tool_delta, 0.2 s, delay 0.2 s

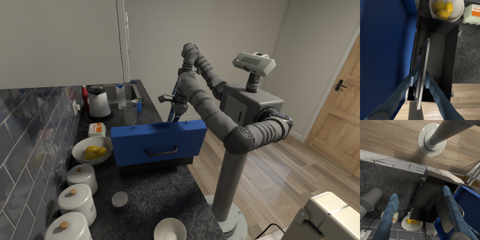R 37 406 1005, -12 99 -11, 69 0 -72, 124. L -27 479 751, -29 96 -1, -24 -6 97, 13. Camera 1630, 3 49 87, 100 -6 0

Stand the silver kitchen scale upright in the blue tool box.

R500500500500500500500 L485488546498500499487
